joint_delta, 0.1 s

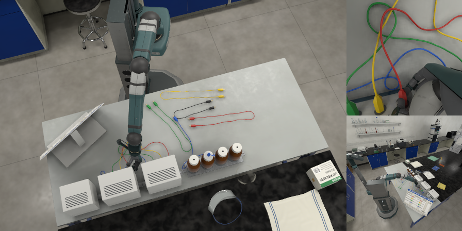R joints 91 72 52 27 -147, 14 -776 44, -34 -82 -46, 44 29 -85, 3, tips 21 33 107, 18 57 109, 6 45 62. Torso joints 661. Base. Camera 350 -1264 1943, -6 41 -91, 100 9 -3

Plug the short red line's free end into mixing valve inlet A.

R500502496504500497t500502499i500498499m500500500 B500500500
